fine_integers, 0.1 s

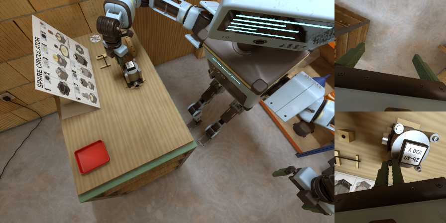R 476 -381 147, 0 0 -100, -28 96 0, 10. L 307 463 231, 0 0 -100, 0 100 0, 110. Base. Camera 646 215 838, -26 -32 -91, -81 59 3
47578,-38116,14684,4404,-31088,-43,1014,30674,46318,23149,-1,31396,5,11000,0,0,0

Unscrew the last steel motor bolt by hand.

47799,-38089,14684,-239,-31402,-46,2330,30676,46306,23134,3,31399,5,11000,-11,-9,-4
